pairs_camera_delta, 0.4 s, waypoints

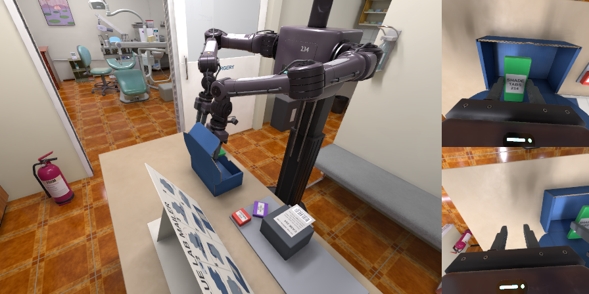R -105 -116 998, -24 87 43, 53 49 -69, 35. L -37 25 870, -20 86 47, 52 49 -70, 48. Base. Camera 635, 2 -82 -57

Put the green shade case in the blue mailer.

R: position x=+0 y=+0 z=+1 | L: position x=-17 y=-1 z=+29 rotation rx=+0.0 ry=-0.4 rz=-0.2 grip=-3 | base forward=+0 left=+0 turn_left=+0.0
